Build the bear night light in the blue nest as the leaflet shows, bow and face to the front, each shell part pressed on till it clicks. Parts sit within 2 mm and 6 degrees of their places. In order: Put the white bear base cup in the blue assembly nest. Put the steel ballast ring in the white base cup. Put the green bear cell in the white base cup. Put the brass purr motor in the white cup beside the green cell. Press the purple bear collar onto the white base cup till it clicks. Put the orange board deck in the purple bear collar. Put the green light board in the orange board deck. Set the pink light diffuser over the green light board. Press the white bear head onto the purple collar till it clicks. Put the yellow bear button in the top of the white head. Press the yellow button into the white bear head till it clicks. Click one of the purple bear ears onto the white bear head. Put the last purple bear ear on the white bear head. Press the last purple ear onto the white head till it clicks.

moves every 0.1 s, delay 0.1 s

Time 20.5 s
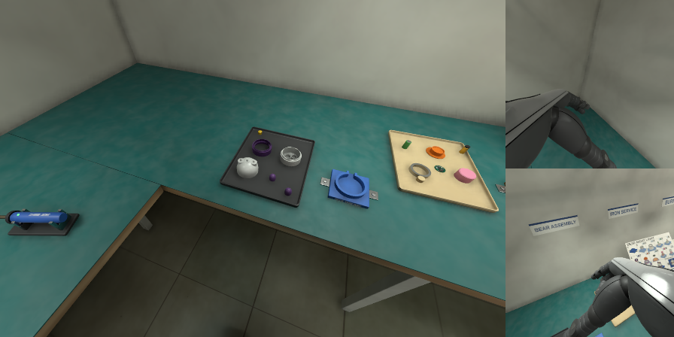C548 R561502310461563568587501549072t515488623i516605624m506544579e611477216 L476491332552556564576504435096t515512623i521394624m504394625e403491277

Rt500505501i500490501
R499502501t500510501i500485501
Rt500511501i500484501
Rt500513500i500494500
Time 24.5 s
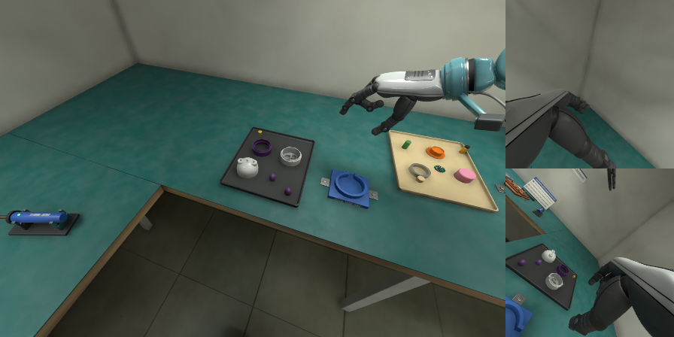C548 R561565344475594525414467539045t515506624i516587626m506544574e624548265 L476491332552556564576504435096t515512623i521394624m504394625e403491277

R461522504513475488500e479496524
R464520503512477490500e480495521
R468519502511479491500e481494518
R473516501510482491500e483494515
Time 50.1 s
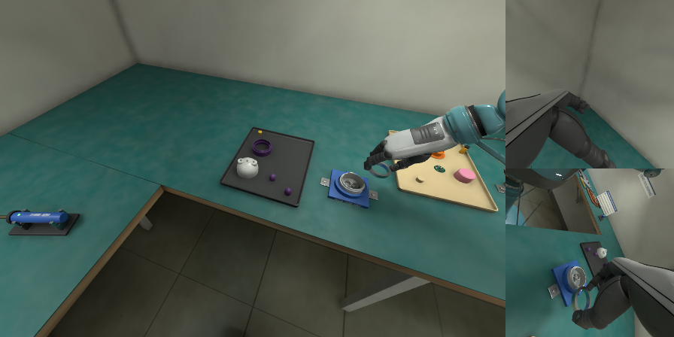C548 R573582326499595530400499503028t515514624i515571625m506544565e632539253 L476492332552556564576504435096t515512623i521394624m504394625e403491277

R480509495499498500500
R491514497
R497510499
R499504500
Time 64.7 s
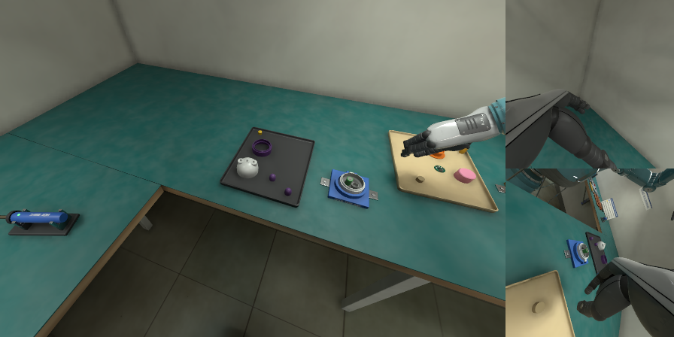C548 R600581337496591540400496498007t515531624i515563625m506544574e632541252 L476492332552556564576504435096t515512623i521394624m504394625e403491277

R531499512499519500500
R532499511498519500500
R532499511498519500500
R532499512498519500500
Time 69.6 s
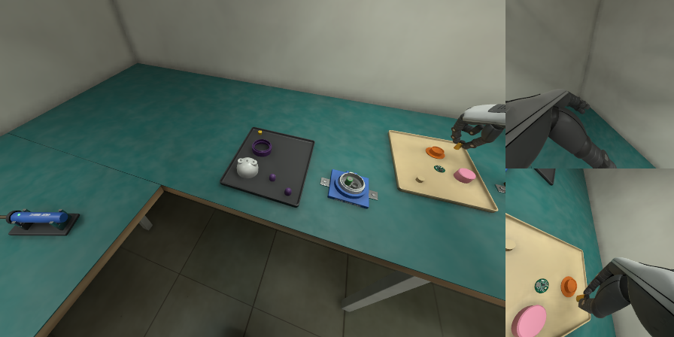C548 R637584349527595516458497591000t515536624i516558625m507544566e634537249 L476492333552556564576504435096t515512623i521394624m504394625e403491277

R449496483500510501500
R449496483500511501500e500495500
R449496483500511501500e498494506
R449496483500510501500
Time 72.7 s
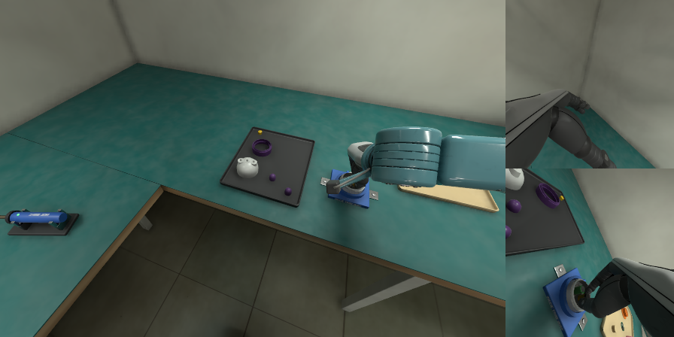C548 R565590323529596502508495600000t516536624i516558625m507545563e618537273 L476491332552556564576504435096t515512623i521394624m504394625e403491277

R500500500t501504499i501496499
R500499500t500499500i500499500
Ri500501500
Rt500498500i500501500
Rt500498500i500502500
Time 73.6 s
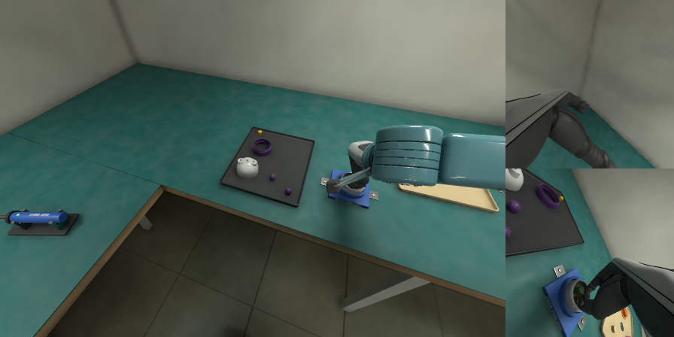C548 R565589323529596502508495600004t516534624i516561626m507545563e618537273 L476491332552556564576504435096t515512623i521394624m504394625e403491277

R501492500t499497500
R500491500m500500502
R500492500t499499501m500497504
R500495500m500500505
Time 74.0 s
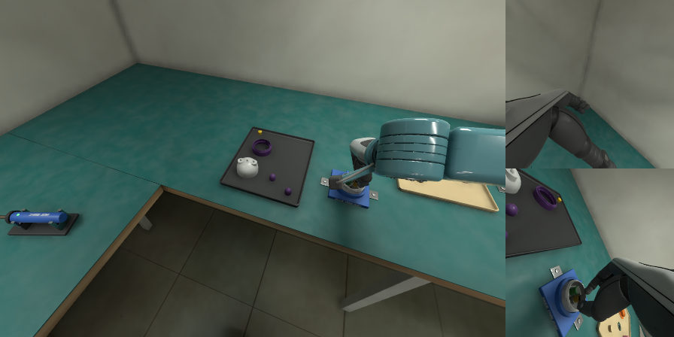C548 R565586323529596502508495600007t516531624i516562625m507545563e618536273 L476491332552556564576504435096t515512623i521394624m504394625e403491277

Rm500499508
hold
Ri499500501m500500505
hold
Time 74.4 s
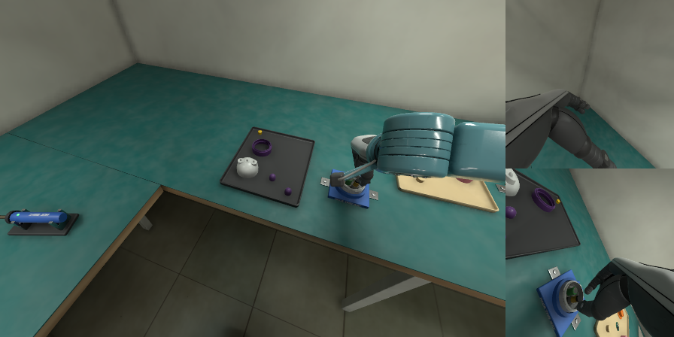C548 R565585323529596502508495600007t515531625i516562625m507543571e618535273 L476491332552556564576504435096t515512623i521394624m504394625e403491277

Rm499500502
hold
hold
R495495503t500496500i500504500m500500501
R489490507t500490500i500510500
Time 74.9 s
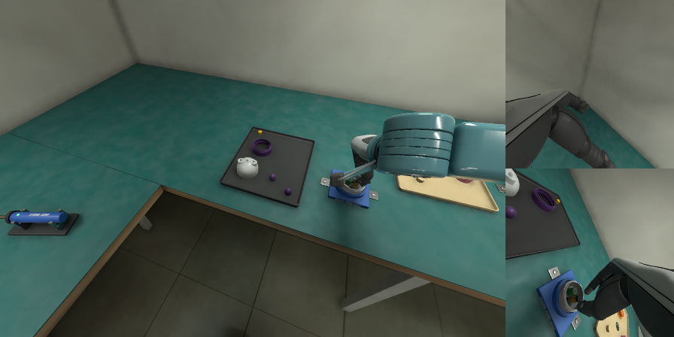C548 R565585323529596502508495600007t515531625i515563626m506543574e618535273 L476491332552556564576504435096t515512623i521394624m504394625e403491277

R478491514500500501500t500485500i500515500
R468495521500500502500t500482500i500518500
R459498526499500502500t500483500i500517500e462497528
R455498528499499502500i500511499e459496527
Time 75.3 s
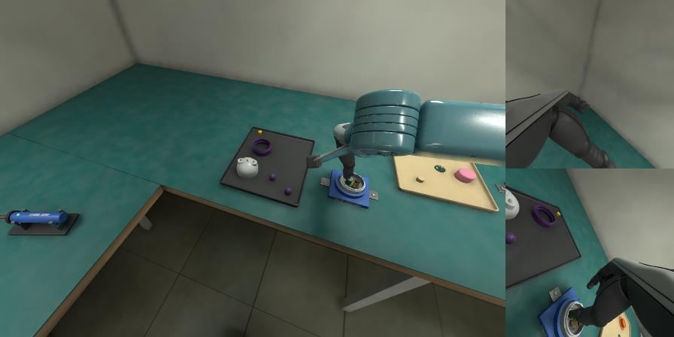C548 R554582330528596502508496600031t515515625i515579626m506543574e610534280 L476491332552556564576504435096t515512623i521394624m504394625e403491277

R454497529500499502500e458498524
R455497529500499503500e457500520
R455497529500499503500i500501500e456500517
R454497529500499503500e454501514
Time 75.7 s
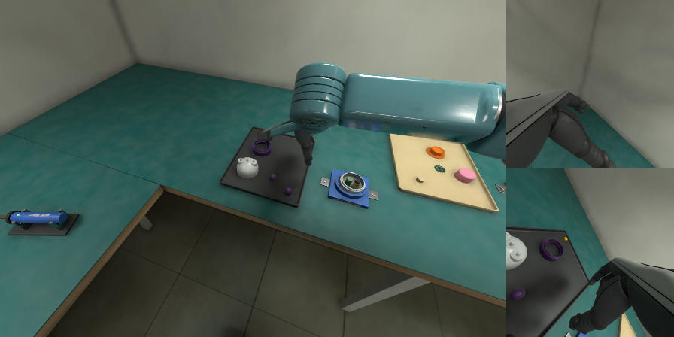C548 R534581342525597500508498600044t515506625i515587625m506543574e592533290 L476491332552556564576504435096t515512623i521394624m504394625e403491277

R455499529e453501511
R458500527501499503500
R466507522
R476515516
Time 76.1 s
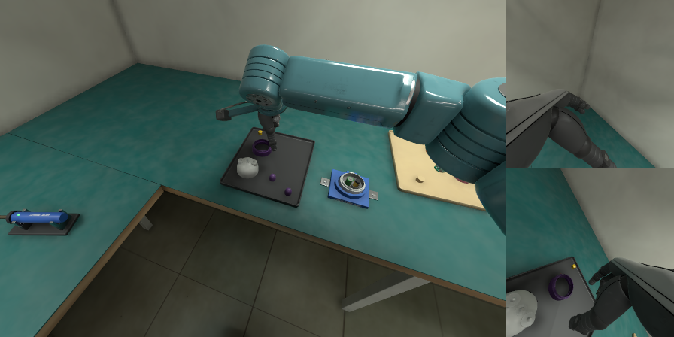C548 R515581354521598500507498600045t515506625i515588625m506543574e571534295 L476492332552556564576504435096t515512623i521394624m504394625e403491277

R487520509
R496519504500500501500
R500512501
hold
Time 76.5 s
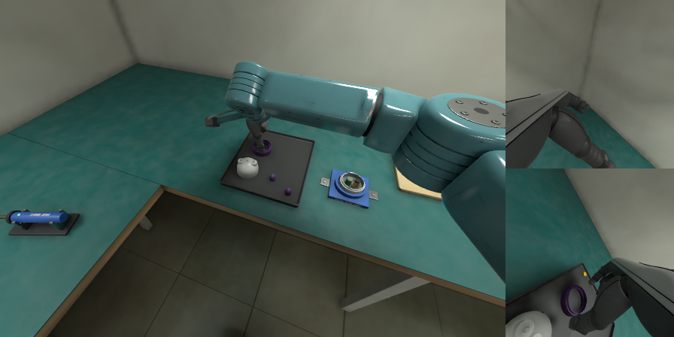C548 R510588357520598500507499600045t515506625i515588625m506543574e563538296 L476491332552556564576504435096t515512623i521394624m504394625e403491277

R500500500
hold
hold
R499506500
R499511501
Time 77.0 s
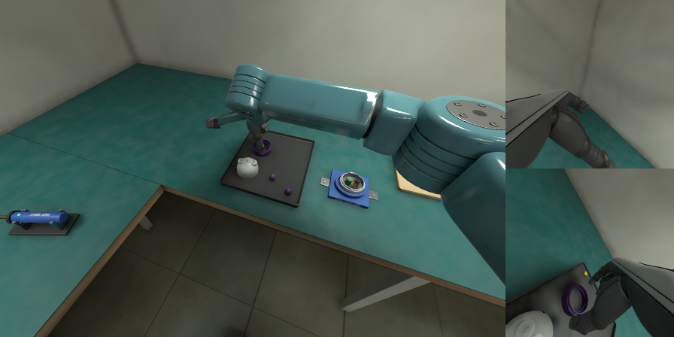C548 R510589357520598500507498600045t515506625i515588625m506543574e563539296 L476491332552556564576504435096t515512623i521394624m504394625e403491277

R499513501
R500512500
hold
R500502500
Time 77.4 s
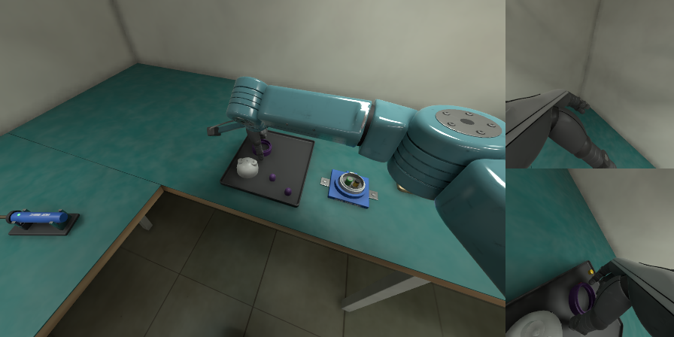C548 R510594357520598500507498600045t515506625i515588625m506543574e563541296 L476492332552556564576504435096t515512623i521394624m504394625e403491277

R500500500
hold
Rt500501500i500497500
Rt500503500i500495500
Ri500495500
Rt500503500i500495500
Rt500503500i500495500
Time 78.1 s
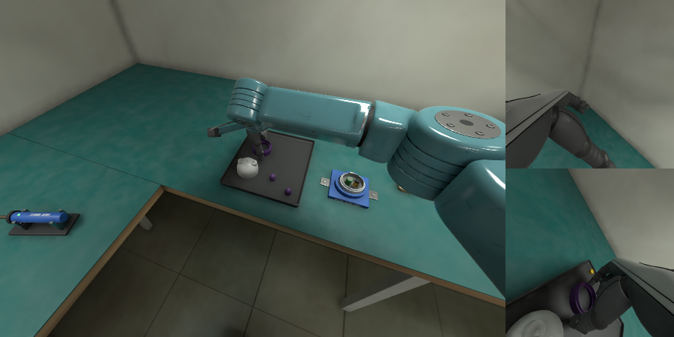C548 R510594357520598500507498600041t515508625i515584625m506543574e563542296 L476491332552556564576504435096t515512623i521394624m504394625e403491277

Ri500495500
Rt500503500i500495500
Rt500503500i500495500
Rt500500499i500499500
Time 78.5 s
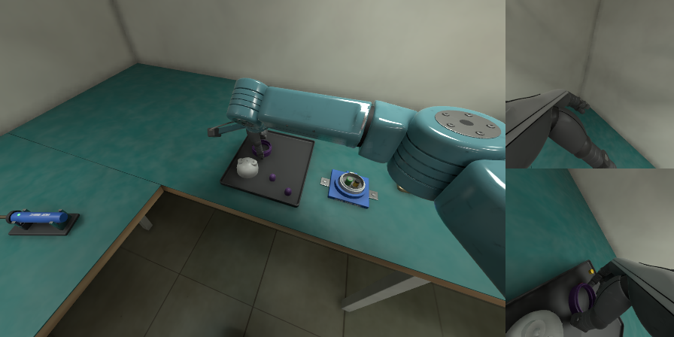C548 R510594357520598500507498600036t515510625i515578625m506543574e563542296 L476492332552556564576504435096t515512623i521394624m504394625e403491277

Rt500504500i500496500m500500499
Rt501509499i501492499m500500497
hold
R500499500t501510499i501490498m500500497
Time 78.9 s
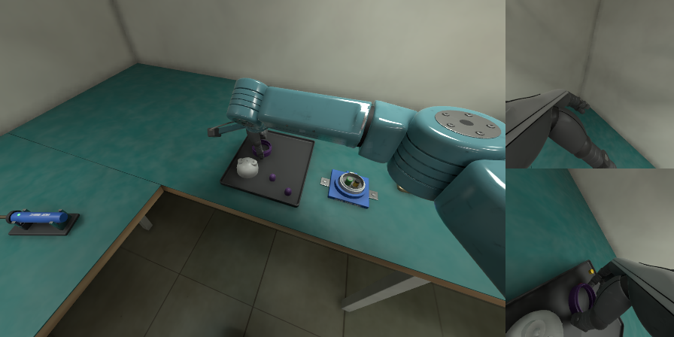C548 R510594357520598500507498600034t515511624i515577625m506544573e563542296 L476492332552556564576504435096t515512623i521394624m504394625e403491277

R500490500m500500497
R501479500i501490499m500500497e501486501
R504469497t500510499m500500497e506480501
R508466494500499500500e512480500
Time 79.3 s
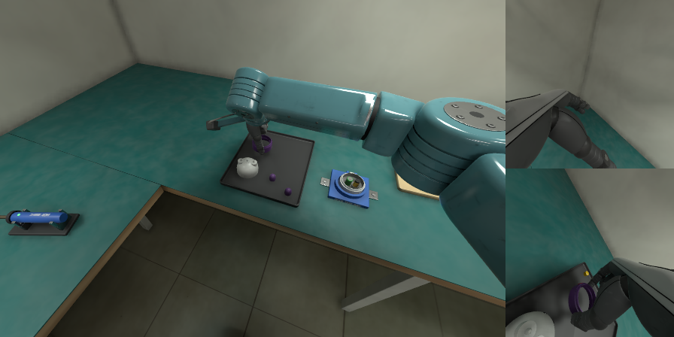C548 R511588357520598500507498600034t515511624i515577625m506544569e563539296 L476491332552556564576504435096t515512623i521394624m504394625e403491277

R510473493500496500500m500500497
R511484493500491500500
R510493493500486500500
R510497493500483500500m500500497
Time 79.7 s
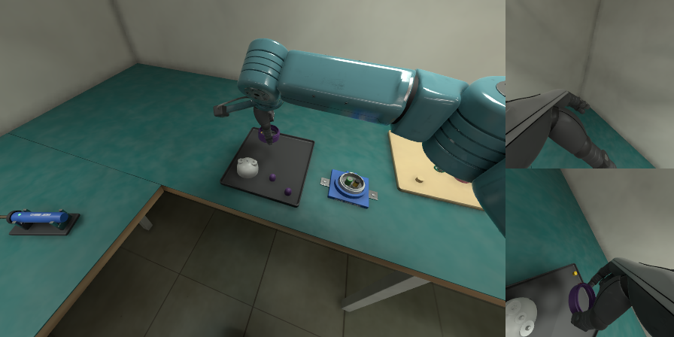C548 R515578354520598503497498600034t515512624i516577625m506544566e570533296 L476492333552556564576504435096t515512623i521394624m504394625e403491277

R511498492500482499500
R513499492500482500500
R514499491499481500500m500501499
R516500489499481500500
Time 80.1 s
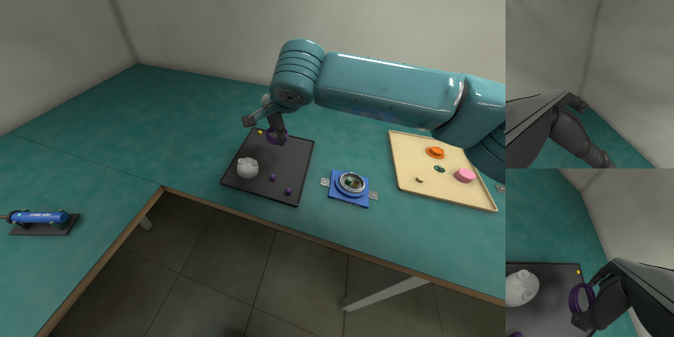C548 R520578351519598508471497596034t515512624i516577625m506544563e583534293 L476492333552556564576504435096t515512623i521394624m504394625e403491277

R517500488500482500500e532500488
R517500489500482500500
R517499489500481500500
R517500489499481500500
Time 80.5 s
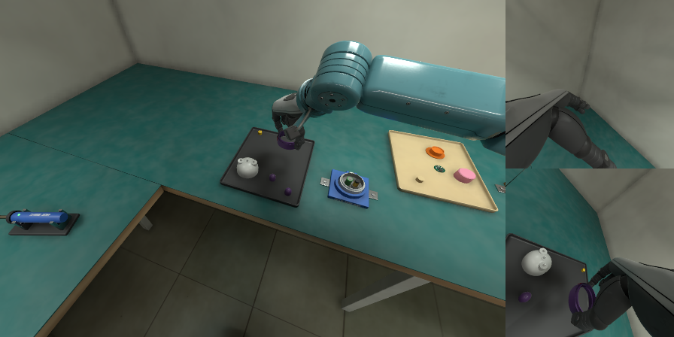C548 R527577347516598513446497584034t515512624i516577625m506545563e596534288 L476492332552556564576504435096t515512623i521394624m504394625e403491277

R517500489499482500500
R517500489499482500500
R518500489500482500500
R518500489500481500500
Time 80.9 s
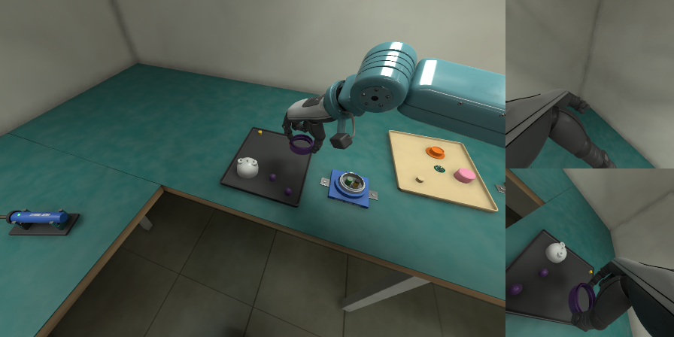C548 R534577342512598517425498566034t515512624i516577625m506545563e607536282 L476492332552556564576504435096t515512623i521394624m504394625e403491277

R517500489499481500500
R517500489499482500500
R517500489500482500500e514500487
R518499489500481499500
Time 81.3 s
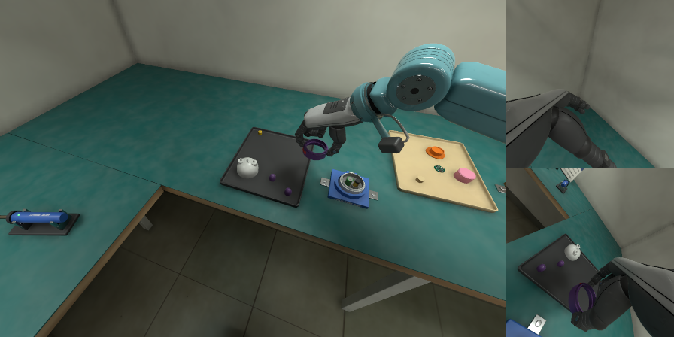C548 R541577337507598519410498543034t515512624i516577625m506545563e615538276 L476492332552556564576504435096t515512623i521394624m504394625e403491277

R518499490500481499500
R517500490500481500500
R517501489500481500500
R517500489500481500500
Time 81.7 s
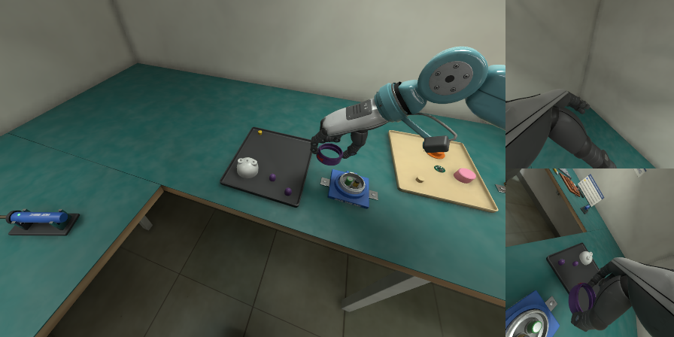C548 R548577332501598521401498516034t515512624i516577625m506545563e620539271 L476492332552556564576504435096t515512623i521394624m504394625e403491277

R517499490500482500500
R517500490500482500500
R516500490500481499500
R514501491499481499500
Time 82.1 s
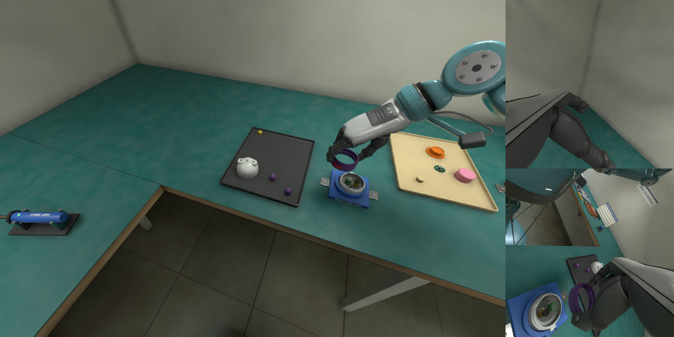C548 R555577328495598520401498489034t515512624i516577625m506545563e622541268 L476491332552556564576504435096t515512623i521394624m504394625e403491277

R510501494499482500500
R508502496500483500500
R510508494500488499500e500500500
R512514492500494499500
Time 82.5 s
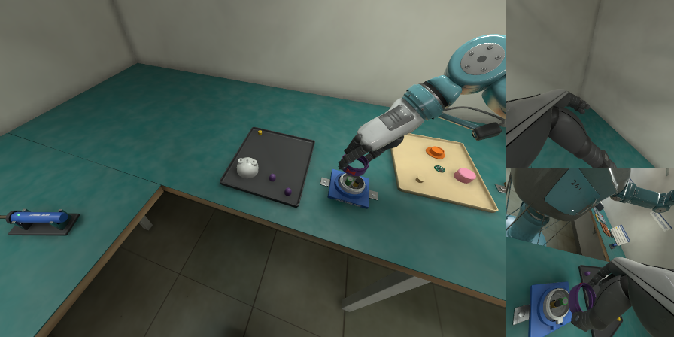C548 R560578325490598519407498464034t515512624i516577625m506545563e621542269 L476492332552556564576504435096t515512623i521394624m504394625e403491277

R510518494
R505519497
R501512499
R500504500
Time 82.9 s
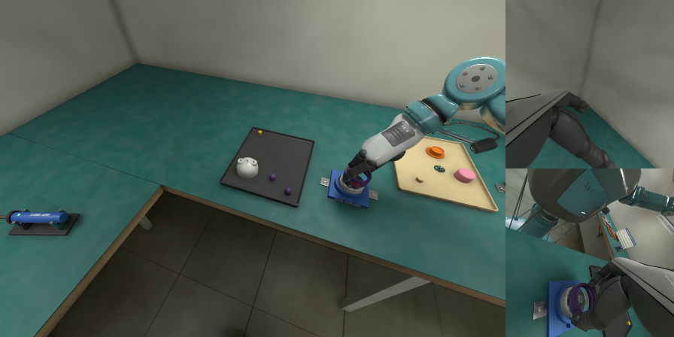C548 R563585323491598518408498461034t515512624i516577625m506545563e623544267 L476492332552556564576504435096t515512623i521394624m504394625e403491277

hold
hold
hold
R499500500500495500500
R499501500500490501500
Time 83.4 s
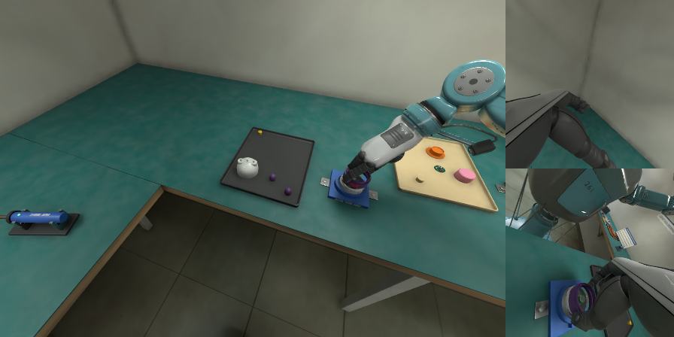C548 R563585323491598518408498461034t515512624i516577625m506545563e623545267 L476492332552556564576504435096t515512623i521394624m504394625e403491277

R499501500500488501500
R499502500500489500500
R500506500500493500500
R500509500
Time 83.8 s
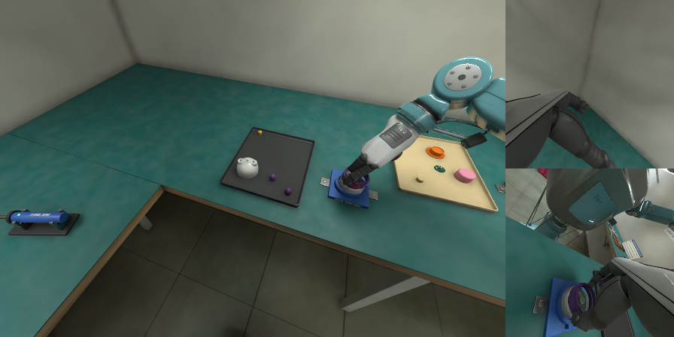C548 R562586323487598516416498446034t515512624i516577625m506545563e620545270 L476492332552556564576504435096t515512623i521394624m504394625e403491277

hold
R500502500
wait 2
R500502500t502519498i502481496m500500501
Rt503532494i503469491
R500503500t504539490i505463487
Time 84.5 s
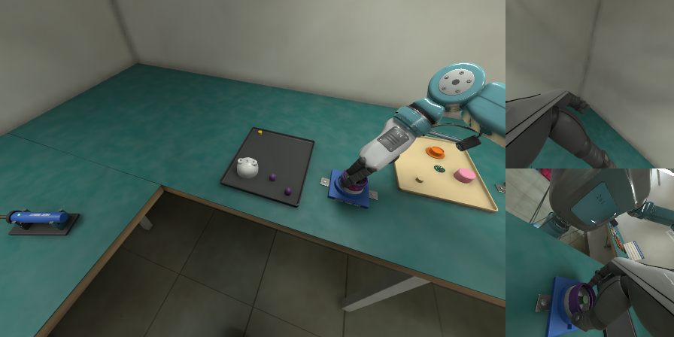C548 R563588323486598516416497446034t515512624i516576625m506545563e620546270 L476492332552556564576504435096t515512623i521394624m504394625e403491277

R500504500
R500507500t504539489i500462486m500500499
R502510499499500499500t514539489i485466486
R503512499t520538490i484466486
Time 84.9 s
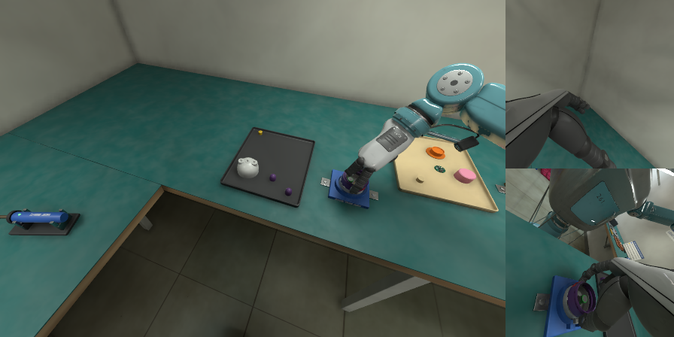C548 R562588323486598516416497446028t504515623i532571625m506545563e620547270 L476492332552556564576504435096t515512623i521394624m504394625e403491277

R501514500t522539490i493463486
R501514501t521540489i499464487
R501515501t510540490
hold
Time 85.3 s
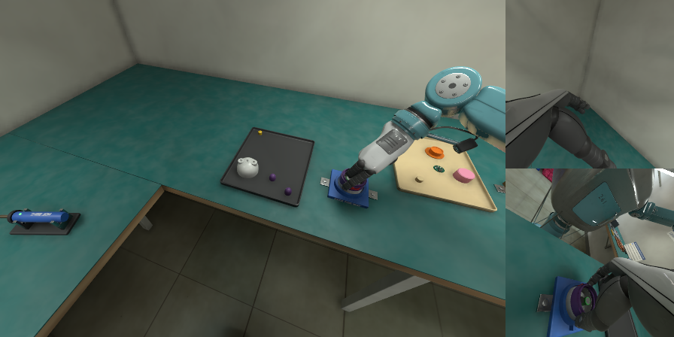C548 R563589323486598516417497445033t509512624i518574625m506545563e620547271 L476492333552556564576504435096t515512623i521394624m504394625e403491278

hold
hold
hold
R500505502t505521497i502481496e501498499
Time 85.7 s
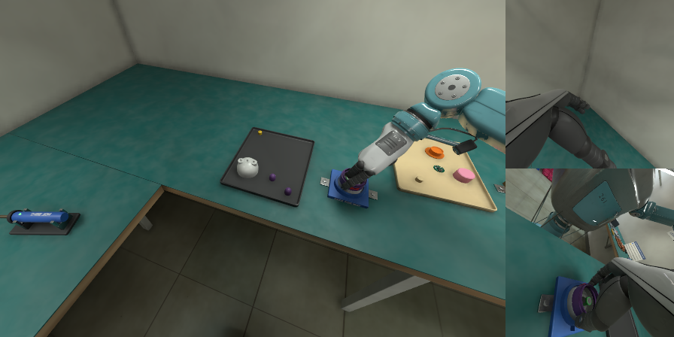C548 R563590323486598516416498445033t508512624i516574625m506545563e620548270 L476492333552556564576504435096t515512623i521394624m504394625e403491278

R500499501t499500500i500499500e501495500
R500499501t500499500i500501500
Rt500499500i500501500
Rt500499500i500501500
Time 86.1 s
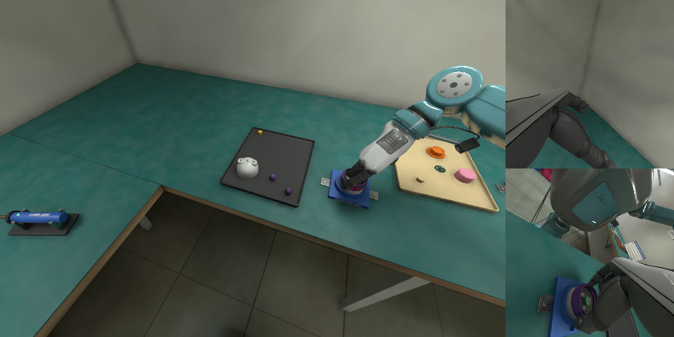C548 R563589322487598516416498445036t508509624i516577625m506545563e620546270 L476491332552556564576504435096t515512623i521394624m504394625e403491277

R500499501t500498500i500502500
R500493501t503494500i500509500m500499504
R500487500t504496500i499512500m500498507
R500485500t505498500i499508500m500499509
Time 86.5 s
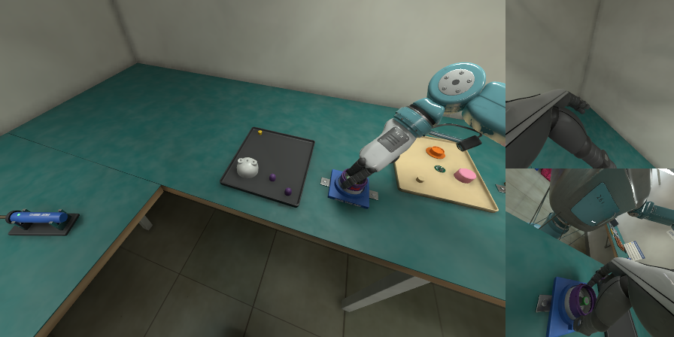C548 R563587323487598516416498446042t510506624i516582625m506544565e620546270 L476491332552556564576504435096t515512623i521394624m504394625e403491277

R500487500t504501500i499502500
R500492500t503502500m500501505
hold
hold
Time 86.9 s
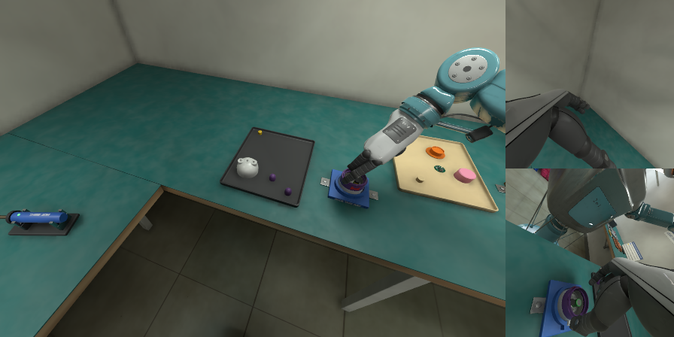C548 R563583323487598516416498446044t514506624i515587625m506543573e620544270 L476491332552556564576504435096t515512623i521394624m504394625e403491277

hold
hold
R500506502t500499500i500501500
R500512503
R500514503
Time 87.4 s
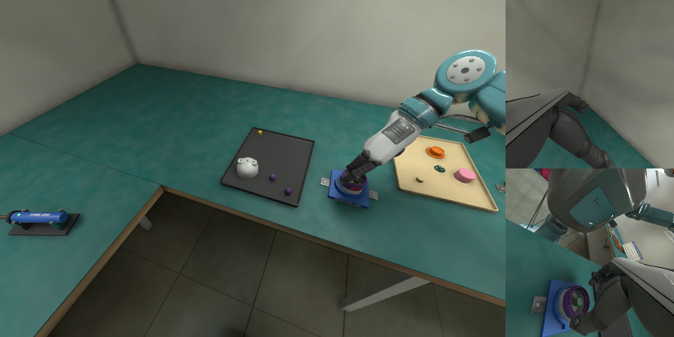C548 R563584323487598516416498446044t515506624i515587625m506544574e620544270 L476491332552556564576504435096t515512623i521394624m504394625e403491277

R500511501
R500507500
hold
hold
